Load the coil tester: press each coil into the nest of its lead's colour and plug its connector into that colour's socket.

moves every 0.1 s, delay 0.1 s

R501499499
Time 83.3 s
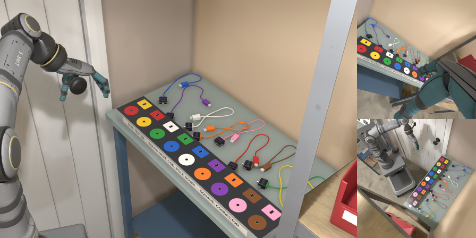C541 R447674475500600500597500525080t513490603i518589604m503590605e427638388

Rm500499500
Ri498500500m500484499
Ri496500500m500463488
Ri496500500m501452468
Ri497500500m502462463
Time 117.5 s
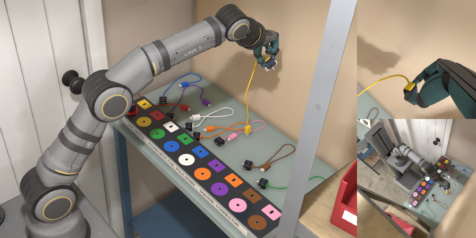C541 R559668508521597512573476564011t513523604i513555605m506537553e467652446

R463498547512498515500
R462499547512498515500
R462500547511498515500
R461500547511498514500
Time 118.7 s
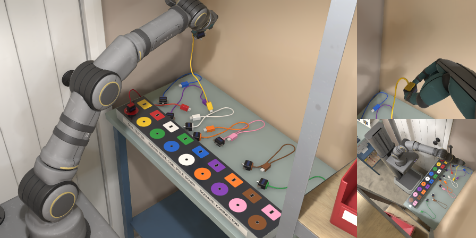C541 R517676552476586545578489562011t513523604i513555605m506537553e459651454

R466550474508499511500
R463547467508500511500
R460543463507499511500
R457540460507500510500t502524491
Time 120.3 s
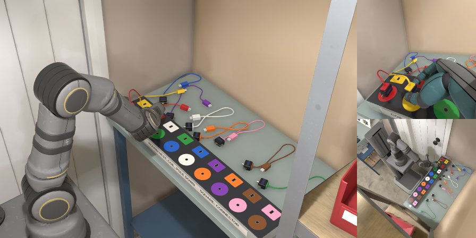C541 R479726522453564561578499562010t512523604i513556605m506537553e448641435

hold
hold
hold
R501502500
R501505501
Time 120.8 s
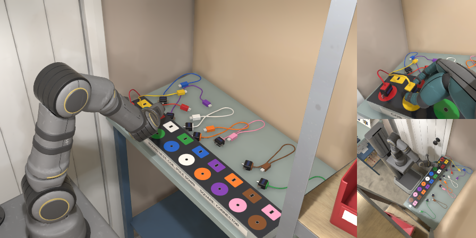C541 R479726522453564561578499562010t512523604i513556605m506537553e448641435

R501507501
R501508500
R501507500
R501506500
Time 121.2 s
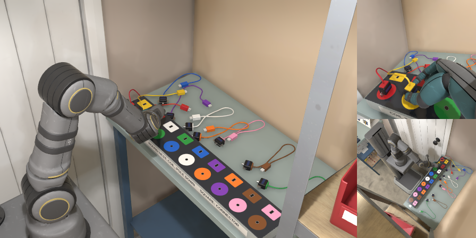C541 R479729522453564561578499562010t512523604i513556605m506537553e449642436

R500506500
R500506500
hold
hold
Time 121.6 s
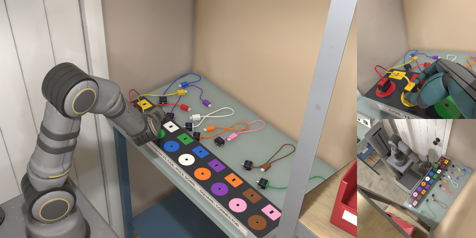C541 R479731522453564561578499562011t513523604i513555605m506537553e451642437

hold
hold
R501501500501500501500t504528488i505473488
R501503500502500502500t504529487i505472487
R500505499502500502500
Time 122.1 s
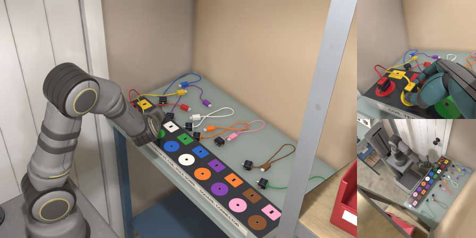C541 R479731522453564561578499562010t513523604i513555605m506537553e451643437

R500506499
R500507500
R500508500
R500508500
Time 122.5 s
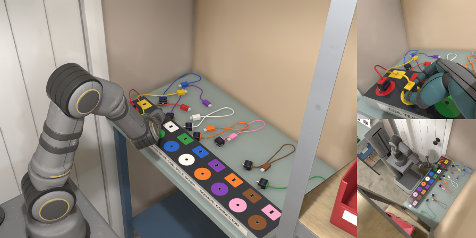C541 R479731522452561563578498562010t514524604i513556605m506537553e453643438

hold
R499507501
hold
R499506501499500501500t501528488i504471486
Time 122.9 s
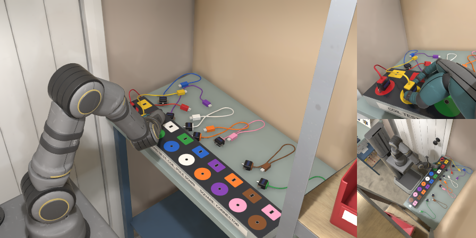C541 R479732522452561563578498562010t515524604i514555605m506537553e454643438

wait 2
R500505501t501522492i503477491
R500503501499500500500t500508498i500492498
R500500501t499500500i499500500
R499497501t498499500i496501500
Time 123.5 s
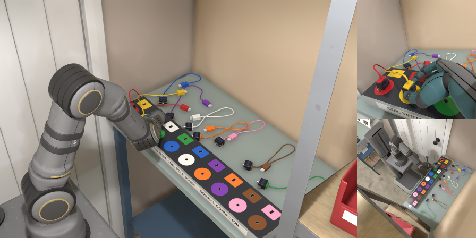C541 R479732521452561563579498562011t517522604i519555605m506537553e454643438

Rt499499500i499502500
Rt500498500i499502500
Rt499496500i499504500m500500501
Rt499496500i499505500m500499505
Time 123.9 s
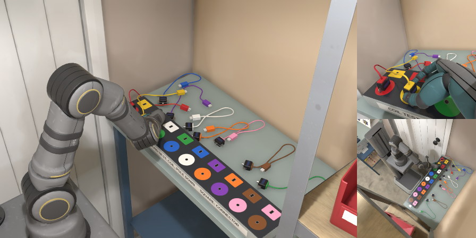C541 R479732522452561563579498562014t515520604i515558606m506537553e453643438

Rt498497500i498505499m500499506
Rm500499506
R503494498i499500500m500500505
R507484495
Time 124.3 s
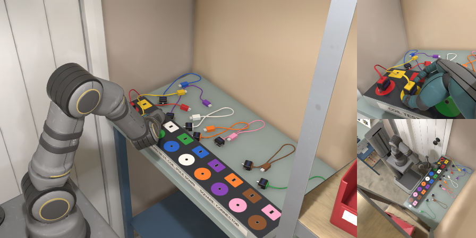C541 R479732522452561563578498562020t514517604i513563605m506536559e453643438

R512471495500498497500
R515459499499495493500
R516457505497492488500
R514462512496490485500
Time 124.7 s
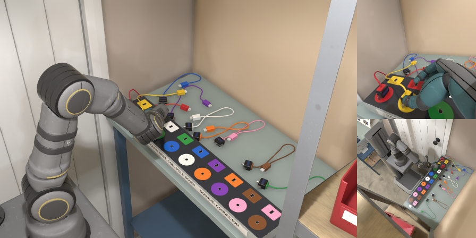C541 R482724521452563561577496564020t513517604i512562605m506536562e448641435

R512470518496488482500m500500501
R510477522496487481500
R510482524496487481500
R510485525496487481500
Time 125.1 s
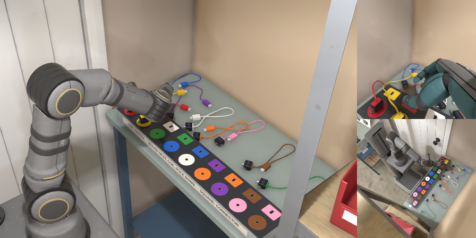C541 R486713525458574552566486573020t513517604i512562605m506536562e445640434

R511488526496487480500
R510491527495487480500
R511493528495487480500
R510495529496487481500
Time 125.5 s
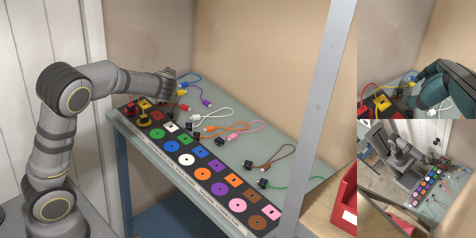C541 R489709534469585542550477583020t513517604i512562605m506536562e449642437

R511497528496487481500
R511498528496487481500
R511500528496487480500
R510502528496487480500
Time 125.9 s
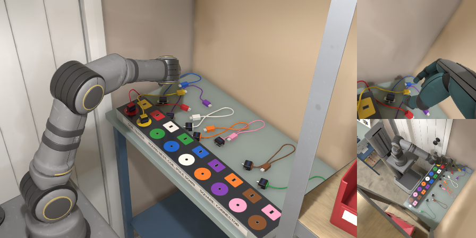C541 R493708543483592534531472591020t513517604i512562605m506536563e454645443

R509505528496487480500
R509507527496487480500
R509510526495487480500
R509512525495487480500
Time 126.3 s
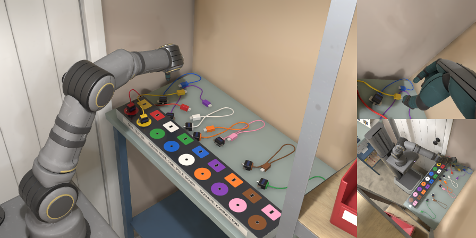C541 R497710552500596528510472596020t513517604i512562605m506536563e458649450

R508515523496487481500
R508518521496487481500
R507520519496487481500
R506523517496487480500
